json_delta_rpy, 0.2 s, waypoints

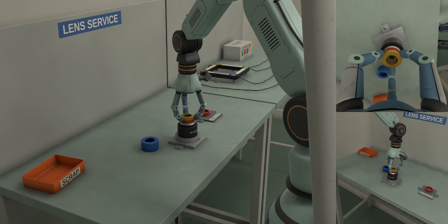R 422 -231 96, 0 -1 -100, -63 78 -1, 41, tips 0 -29 146, 24 14 146, -25 14 146. Base. Camera -167 901 590, 47 -81 -35, -87 -50 -2

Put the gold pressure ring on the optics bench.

{"arm": {"position": {"x": -0.4, "y": 0.9, "z": 6.0}, "grip": 0.19, "thumb": {"thumb_x": 0.0, "thumb_y": 10.2, "thumb_z": -3.7}, "index": {"index_x": -12.1, "index_y": -6.9, "index_z": -4.9}, "middle": {"middle_x": 13.4, "middle_y": -7.6, "middle_z": -5.3}}}
